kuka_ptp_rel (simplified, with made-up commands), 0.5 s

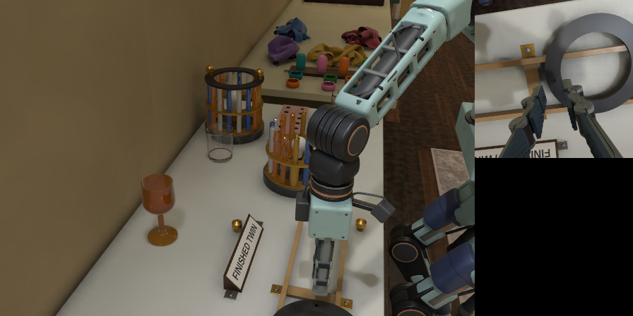R joints -54 55 4 65 -3 60 50, 386 524 94, 0 0 -100, -13 99 0, 26. Torso joints 322. Base. Camera 371 1114 669, 23 -83 -51, -96 -27 0

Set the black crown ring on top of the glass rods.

PTP_REL {A1 -0.02, A2 5.10, A3 -0.15, A4 -0.06, A5 -0.27, A6 -5.02, A7 -0.38}
GRIP(42.5)
